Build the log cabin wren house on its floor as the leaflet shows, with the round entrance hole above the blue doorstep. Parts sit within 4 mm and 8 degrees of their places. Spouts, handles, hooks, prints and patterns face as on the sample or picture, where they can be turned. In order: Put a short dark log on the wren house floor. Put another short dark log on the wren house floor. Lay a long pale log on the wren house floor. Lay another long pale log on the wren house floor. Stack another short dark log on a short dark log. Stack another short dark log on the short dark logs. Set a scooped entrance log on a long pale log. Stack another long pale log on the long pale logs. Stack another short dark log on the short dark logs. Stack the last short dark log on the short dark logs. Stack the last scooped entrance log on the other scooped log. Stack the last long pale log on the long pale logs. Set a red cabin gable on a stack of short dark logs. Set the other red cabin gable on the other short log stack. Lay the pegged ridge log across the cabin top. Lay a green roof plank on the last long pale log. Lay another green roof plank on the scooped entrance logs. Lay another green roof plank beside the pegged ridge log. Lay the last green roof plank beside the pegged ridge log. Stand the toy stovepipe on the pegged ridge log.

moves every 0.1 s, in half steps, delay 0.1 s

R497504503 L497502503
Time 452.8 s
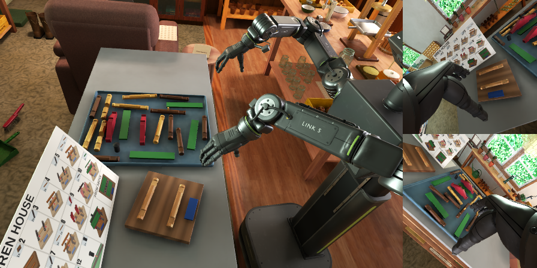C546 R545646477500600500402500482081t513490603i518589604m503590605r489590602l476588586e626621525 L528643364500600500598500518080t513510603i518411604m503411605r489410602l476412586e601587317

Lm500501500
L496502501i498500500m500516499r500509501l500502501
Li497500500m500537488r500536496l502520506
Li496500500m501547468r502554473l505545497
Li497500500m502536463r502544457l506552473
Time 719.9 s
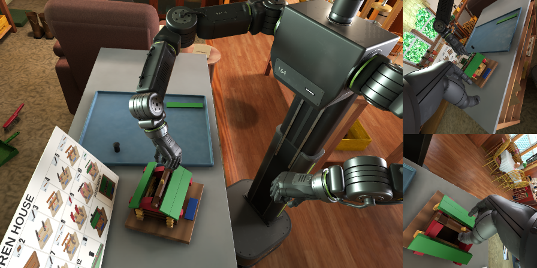C546 R490665372482598489590512458027t512512604i513566605m506537562r492534556l482533550e495595453 L562635327497600497584501447017t512482604i512440605m506464562r492466555l482467550e656585312

R475486610480532461500e497524623
R478494613481532462500e504524616
R482498615483532461500e511524609
R487504619484530459500
R490508622486530458500
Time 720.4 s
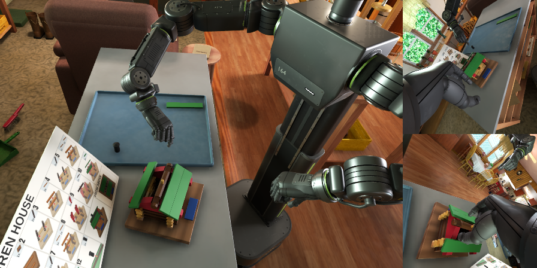C546 R486662392503597478578484440027t512512604i513566605m506537562r492534556l482533550e494599479 L562635327497600497584501447017t512482604i512440605m506464562r492466555l482467550e656585312

R494514629487528456500e533542597
R497518634490528456500e540542596
R501524641494528455500e546536593
R504530647498528456500
R510534650504526459500
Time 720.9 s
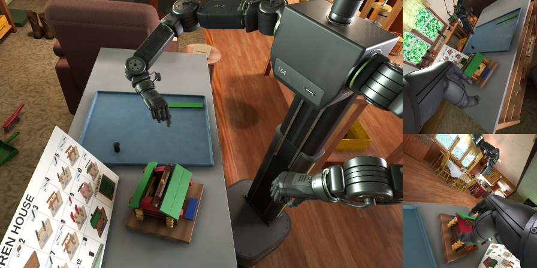C546 R485663416525591467557459429027t512512604i513566605m506537562r492534556l482533550e500605500 L562635327497600497584501447017t512482604i512440605m506464562r492466555l482467550e656585312

R514538651511524463500
R518542650517522469500
R521546650522520474500
R524550647528520480500
R526554644531518486500
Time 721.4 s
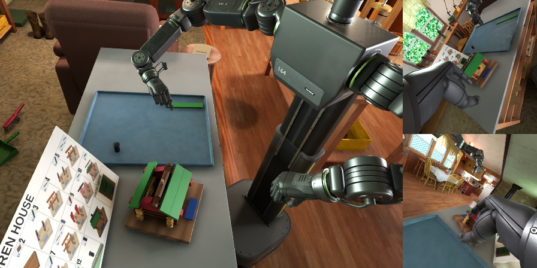C546 R488671447541586468532454417027t512512604i513566605m506537562r492534556l482533550e511605518 L562635327497600497584501447017t512482604i512440605m506464562r492466555l482467550e656585312

R529558641535518490500
R532562638538516495500
R533568634540516500500
R533572631540516505500
R533578623538514510500
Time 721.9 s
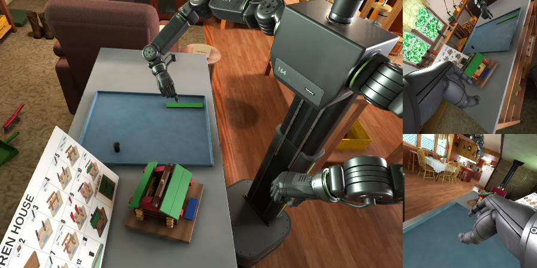C546 R493681471543589482520471406027t512512604i513566605m506537562r492534556l482533550e516602525 L562635327497600497584501447017t512482604i512440605m506464562r492466555l482467550e656585312

R532580610537514511500
R527576592531512511500
R522570572524510510500
R514556551517506508500
R510544535511504506500
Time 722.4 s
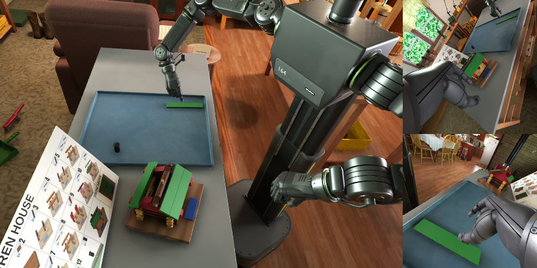C546 R498696491537593499512494401027t512512604i513566605m506537562r492534556l482533550e520600529 L562635327497600497584501447017t512482604i512440605m506464562r492466555l482467550e656585312

R506528520507502504500
hold
hold
hold
hold
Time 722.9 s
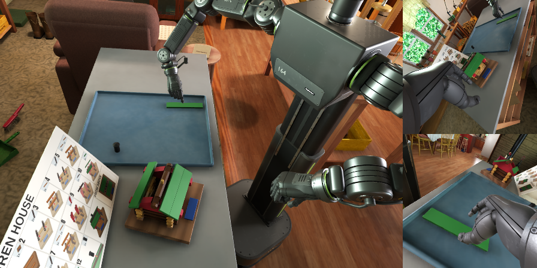C546 R499701495534594503511499401027t512512604i513566605m506537562r492534556l482533550e520601529 L562635327497600497584501447017t512482604i512440605m506464562r492466555l482467550e656585312

hold
hold
R501502501
R500504500
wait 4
R500512503
R500522503e489512486
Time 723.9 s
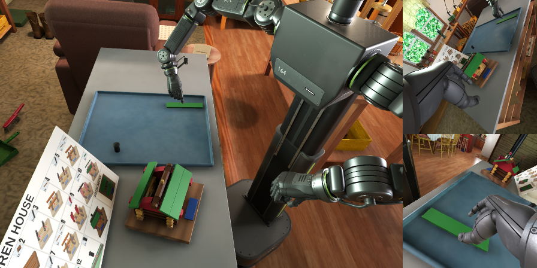C546 R499701495534594503511499401027t512512604i513566605m506537562r492534556l482533550e520601529 L562635327497600497584501447017t512482604i512440605m506464562r492466555l482467550e656585312

R500536503
R500544503
R500546503
R500542503501502501500
R501532504
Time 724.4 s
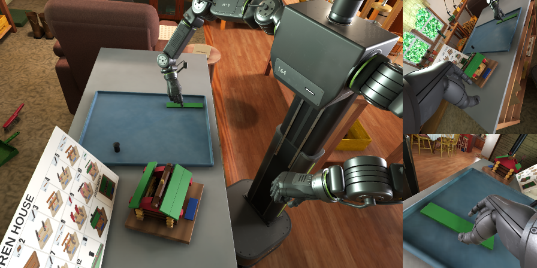C546 R499708495534594503511499401027t512512604i513566605m506537562r492534556l482533550e518606526 L562635327497600497584501447017t512482604i512440605m506464562r492466555l482467550e656585312

R503524503
R501514504500500500500
hold
hold
Rt500504500i500497500
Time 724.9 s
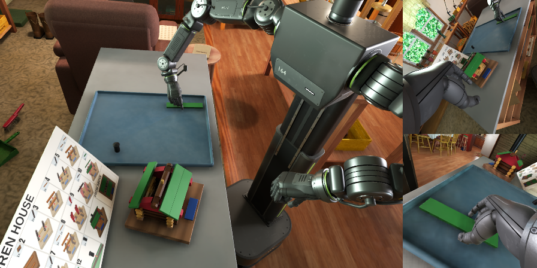C546 R499711495534594503510500401027t512512604i513566605m506537562r492534556l482533550e517609524 L562635327497600497584501447017t512482604i512440605m506464562r492466555l482467550e656585312

Rt500506500i500495500
Ri500495500
Rt500505500i500495500
Rt500505500i500495500
Ri500494500
Rt500501500i500499500
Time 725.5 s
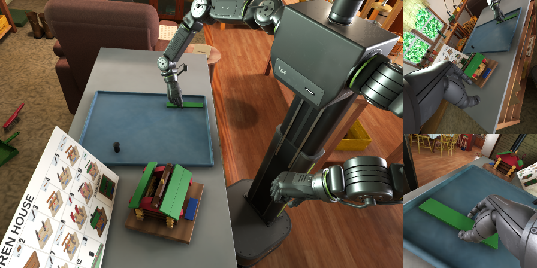C546 R499711495534594503510500401019t513516605i512560606m506537562r492534556l482533550e517609524 L562635327497600497584501447017t512482604i512440605m506464562r492466555l482467550e656585312

Rt500505499i501495499m500500499r500500499
Rt500510498i501490497m500500497r500500497l500500498
Rl501500498
R501502501t500510498m500500497
R501492501m500500497r500500498l501500498
R499480499500502500500t500509499i501493499r500500498
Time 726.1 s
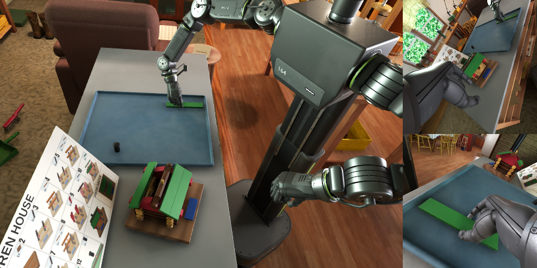C546 R499711495534594503510500401018t513517604i512558605m506537558r492534553l483533548e517609524 L562635327497600497584501447017t512482604i512440605m506464562r492466555l482467550e656585312

R491462489500508500500t500506499i501495499m500500497r500500498l500500498
R480448475503516500500t500505499i501496499r500501498
R464436451504526501500i501495499m500500499l500501499
R451432430506536500500m500500501
R440432410507542499500
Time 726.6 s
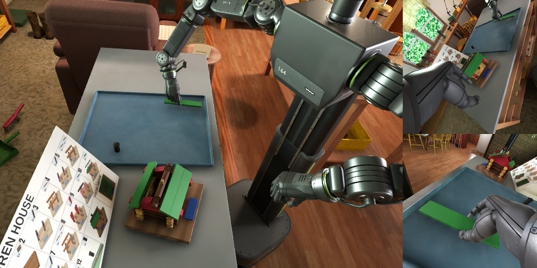C546 R496702490534594502501502400018t512517604i513559605m506537556r492534550l482534546e519603527 L562635327497600497584501447017t512482604i512440605m506464562r492466555l482467550e656585312

R434436399508548497500
R431442393510550499500
R434450390510552499500
R437456390508552497500
R440460390508552497500
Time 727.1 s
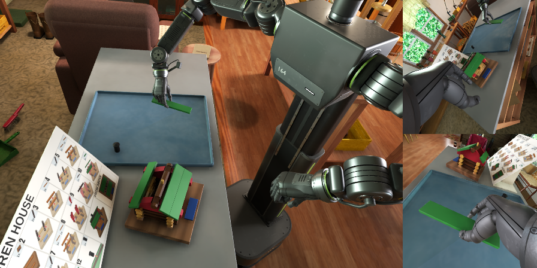C546 R484691470535594498471509405018t512517604i513559605m506537557r492534550l482534545e518599527 L562635327498600497584501447017t512482604i512440605m506464562r492466555l482467550e656585312

R443462390507554496500
R446466390507554496500
R448468390507554496500t501506499i500494499r499500501
R453470389507552496500t501507499i500493499r499500500
R455472389506552494500t501508499i501492499m500500499r500501499
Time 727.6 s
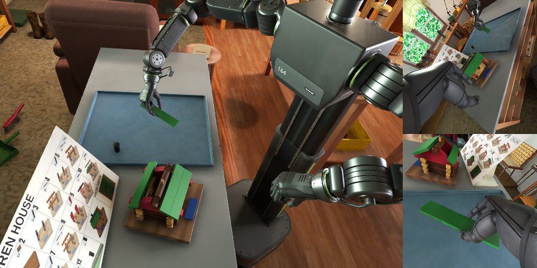C546 R472683447536593491439517423018t513517604i512559605m506537557r491534550l482534546e510600519 L562635327497600497584501447017t512482604i512440605m506464562r492466555l482467550e656585312

R460474387506554494500t501509499i501491499m500500498l500500499
R465476387504554493500t501510499i502490498r500501498l500500498e449498418
R470476386504554493500m500500498e448500410
R474478384504554493500m500501498r500501498l500501499
R479478381506554491500t501510498l500501499
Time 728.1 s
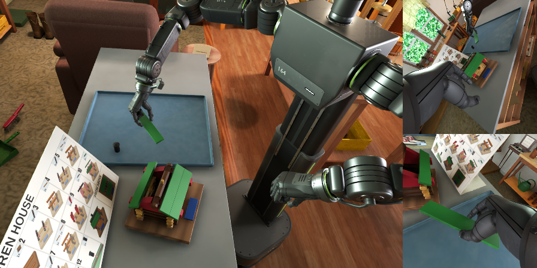C546 R465679424536591482417523449018t513517605i513558606m506537554r492536548l482534544e501600505 L562635327498600497584501447017t512482604i512440605m506464562r492466555l482467550e656585312

R486480380504554493500
R495482377503554491500
R506482374503552491500
R518484371501552490500
R533486370501552490500e485514370
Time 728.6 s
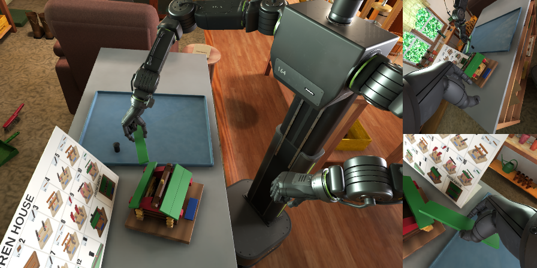C546 R464675402534590474407529477018t513517605i513558606m506538553r492536547l482535543e496602490 L562635327498600497585501447017t512482604i512440605m506464562r492466555l482467550e656585312

R546492371500552492500e492514366
R560496377500550492500
R569500388499548493500
R569504408499540493500
R565508429497532494500
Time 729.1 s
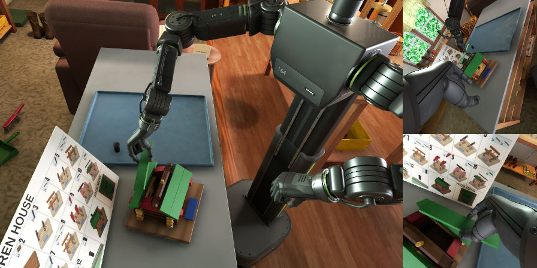C546 R473674378530588464407535508018t513517605i513558606m506538553r492536547l482535543e495605467 L562635327498600497584501447017t512482604i512440605m506464562r492466555l482467550e656585312

R552510450499524496500
R538512467499516496500
R523510483t501507499i501493499
Rt501505499i500495499m500500501r500499501l500499501
R506502500m500499502r500499502l501499502
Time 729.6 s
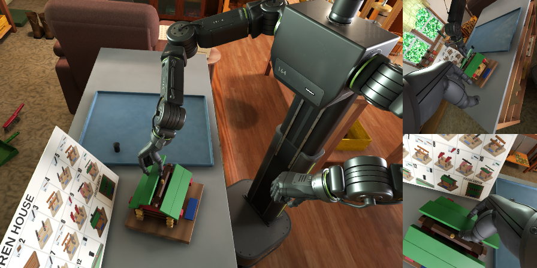C546 R481676368527587459410537520018t513517605i513559606m506538553r492536547l482535543e497608457 L562635327497600497584501447017t512482604i512440605m506464562r492466555l482467550e656585312

Rm500499503r500499503
Rt500505499
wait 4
R500498506
hold
hold
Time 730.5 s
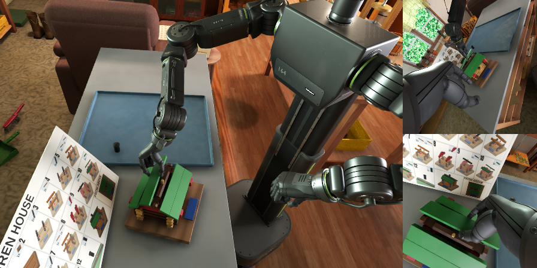C546 R482676368527587459410538520018t513517604i512559606m506537556r492535550l482534545e497609456 L562635327497600497584501447017t512482604i512440605m506464562r492466555l482467550e656585312

R501500504
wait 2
R501504504497502503500
R500508506494502503500e501500493
R499512507490504504500
R499514507486504506500
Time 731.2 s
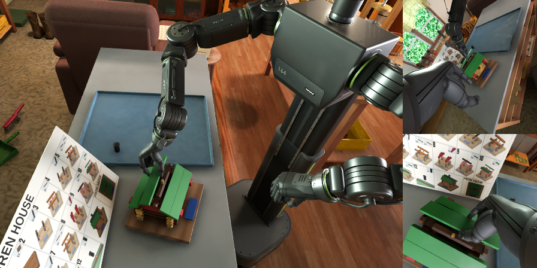C546 R482676368526587458409537520018t513517604i512559606m506537556r492535550l482534545e497609457 L562635327497600497584501447017t512482604i512440605m506464562r492466555l482467550e656585312

R499514507486504506500
R500514506489502506500
R501514504
R501514504
R501512504t499505499m500500501l500500501
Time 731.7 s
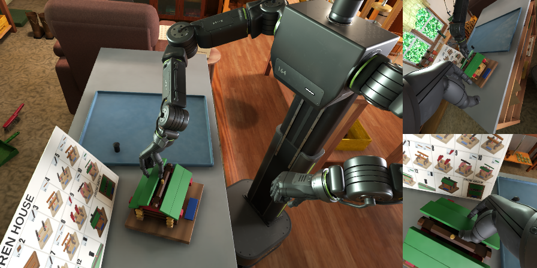C546 R481679369522584451409535520018t513517604i512559606m506537556r492535550l482534545e497611459 L562635327497600497584501447017t512482604i512440605m506464562r492466555l482467550e656585312

R501510504
R501508504
Rt500504499i501496499
R500504503t500501500i500499500
Rt501500500i500501500
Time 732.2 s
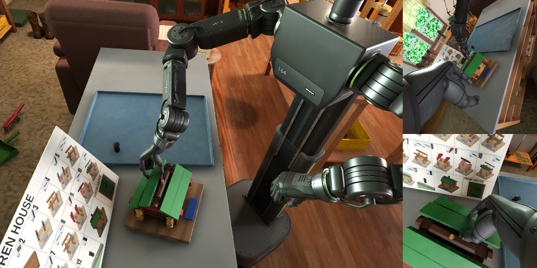C546 R481680369522584451408535519019t512517604i513559606m506537557r492535550l482534546e497611459 L562635327497600497584501447017t512482604i512440605m506464562r492466555l482467550e656585312

Rt501499500i500501500
Rt501498500i500503500
Rt500497500i500503500
Rt500497500i500505500
Rt500497500i500505500
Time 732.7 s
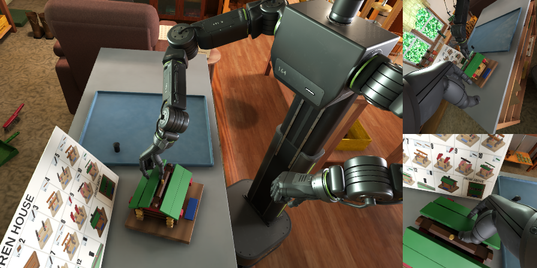C546 R481680369522584451408535519021t513514604i513559605m506537557r492535550l482534546e497612459 L562635327497600497584501447017t512482604i512440605m506464562r492466555l482467550e656585312

Rt500497500
Ri500501500
Rt500497500
Rt499497500i500499500
hold
Rt499497500
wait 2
R503490503
R501478507
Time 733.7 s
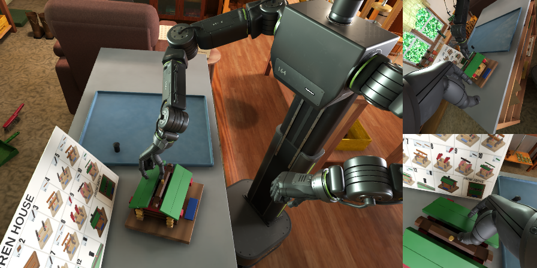C546 R481680369522584451409535519026t513512604i513563605m506537557r492535550l482534546e497611459 L562635327497600497584501447017t512482604i512440605m506464562r492466555l482467550e656585312

R489468520503492503500t499500500i500501500r500500501
R472466537507484504500t500503500i500499500m499500505r500499505l500499504
R451472558513474507500t500504500i500497499
R438482574516466510500t501508500i501492499m500500502r500499502l500499502e486464540
R431492584518460513500t500501500i500501500m500500502r500500501l500500501
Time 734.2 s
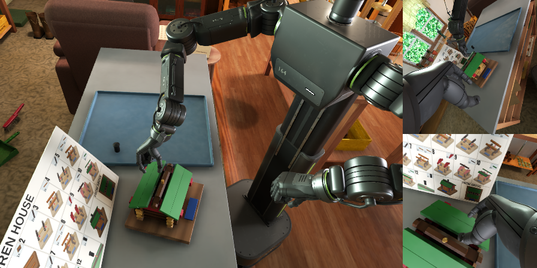C546 R477675374524587456406533513024t512513604i513562605m505536561r492534555l482533549e495607465 L562635327497600497584501447017t512482604i512440605m506464562r492466555l482467550e656585312

R428502587520456514500t500504500i500498500m500500501
R428508587520456517500t500499500i500504500
R430512585520454517500i500502500
R433516585520454520500t500499500
R434520584519454521500
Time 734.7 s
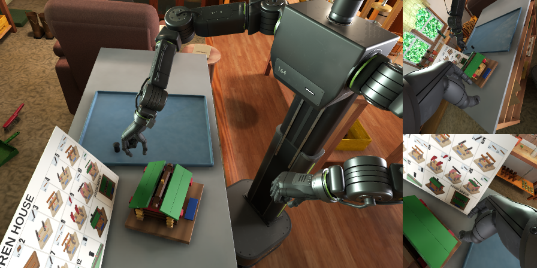C546 R463676390525594475403523489022t513515604i513562605m505536562r492534555l482533550e494603475 L562635327497600497584501447017t512482604i512440605m506464562r492466555l482467550e656585312

R436526582517454523500e502496527
R437532581514452523500e500498520
R437538581513452524500
R438544580510454524500
R441552580510456524500
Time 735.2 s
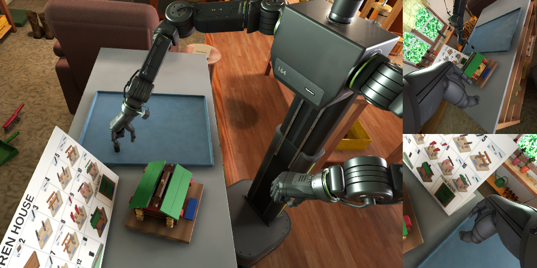C546 R451681404517598491408513464022t513515604i513563605m505536562r492534555l482533550e494602480 L562635327497600497584501447017t512482604i512440605m506464562r492466555l482467550e656585312

R445558572507458524500
R455562563506464523500
R465562550504470518500
R476552536503478514500
R487542524501484510500
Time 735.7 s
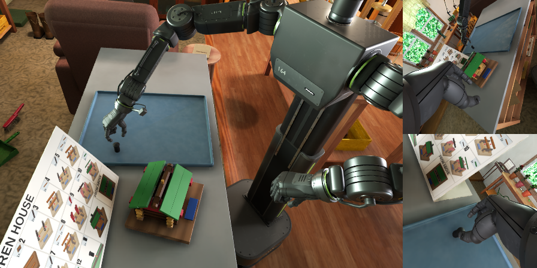C546 R441691417504600499419503441022t513515604i513563605m505536562r492534555l482533550e496606483 L562635327497600497584501447017t512482604i512440605m506464562r492466555l482467550e656585312

R493526513501490507500
R499514507
hold
hold
hold
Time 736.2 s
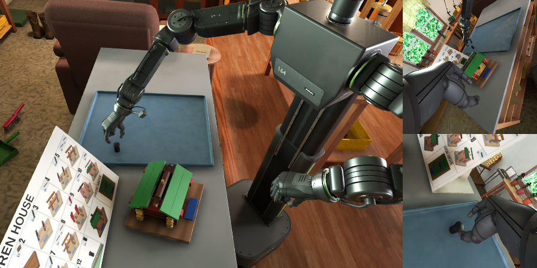C546 R438697420500600500424500435022t513515604i513563605m505536562r492534555l482533550e496609482 L562635327497600497584501447017t512482604i512440605m506464562r492466555l482467550e656585312

hold
hold
R506502503
hold
R506502503
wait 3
R504510501
R504520501
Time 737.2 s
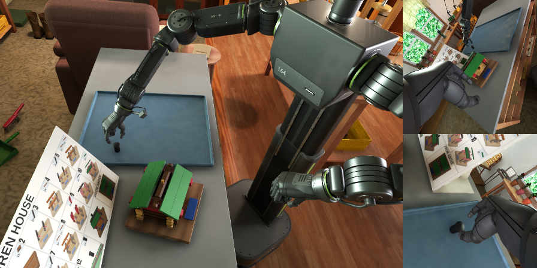C546 R439697420500600500424500435022t513515604i513563605m505536562r492534555l482533550e496609482 L562635327497600497584501447017t512482604i512440605m506464562r492466555l482467550e656585312

R504534501
R503544503e504524459
R503544503e505526460
R503540503
R503530503
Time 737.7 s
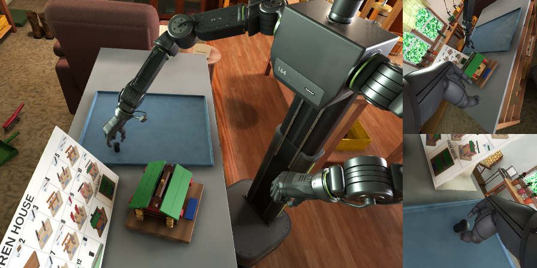C546 R439703419500600500424500435022t513515604i513563605m505536562r492534555l482533550e497612478 L562635327497600497585501447017t512482604i512440605m506464562r492466555l482467550e656585312

R503520506
hold
R504506504
hold
Rt500503500i500498500
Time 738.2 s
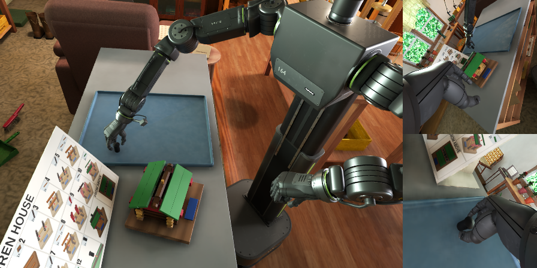C546 R439707420500600500424500435022t513515604i513563605m505536562r492534555l482533550e498615476 L562635327497600497584501447017t512482604i512440605m506464562r492466555l482467550e656585312

Rt500505500i500496500
hold
Rt500504500i500496500
R504500501t500504500i500497500
Ri500496500
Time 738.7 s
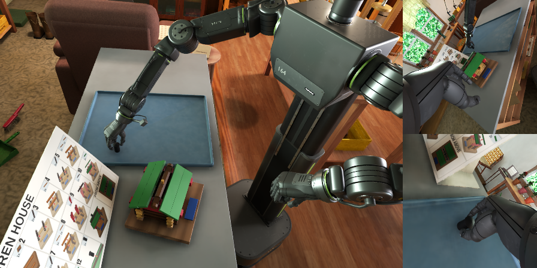C546 R439707420500600500424500435015t513520604i513558605m505536562r492534555l482533550e498615476 L562635327497600497584501447017t512482604i512440605m506464562r492466555l482467550e656585312

Rt500504500
Rt500504500i500496500
Ri500496500
Rt500499500i499500500
Rt500504499i500496499m500500499r500500499
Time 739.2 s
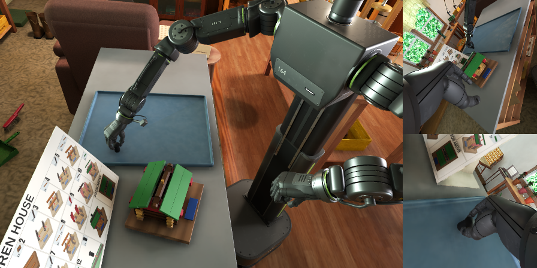C546 R439707419500600500424500435009t513524605i513555605m505536562r492534555l482533550e498615476 L562635327497600497584501447017t512482604i512440605m506464562r492466555l482467550e656585312

Rt501507498i501494498m500500497r500500497l500500498
R504498504l501500498
R504488504t500507498i501493498m500500497
R504474504m500500497r500500498l501500498
R507454499499500499500r499500498
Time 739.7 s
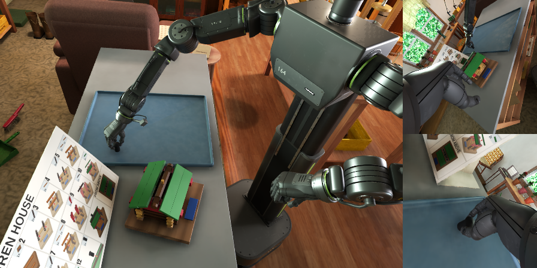C546 R439706420500600500424500435008t513525604i513554605m505537559r492534552l483533548e498615476 L562635327497600497584501447017t512482604i512440605m506464562r492466555l482467550e656585312

R513436493m500500497r499500498l500500498
R522414480
R535400467m500500498r500501498l500500498
R552392450e489446523
R563392436e489450509
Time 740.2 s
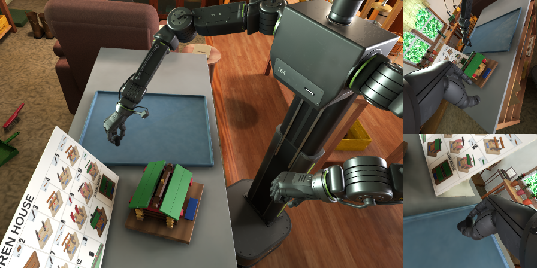C546 R442692416500600500424500435008t513525604i513554605m505537555r492534550l482533545e496608483 L562635327497600497584501447017t512482604i512440605m506464562r492466555l482467550e656585312

R574400422e490458493
R581412415e490470476
R587424406e490478459
R591436402e490484445
R594444399e490486431
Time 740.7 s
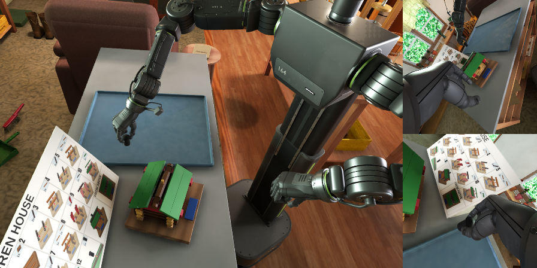C546 R456674400500600500424500435008t513525604i513554605m505537555r492535549l482533544e495600484 L562635327497600497584501447017t512482604i512440605m506464562r492466555l482467550e656585312

R597454396
R598462395
R598470395
R595480398e506508394
R591488402e511508395
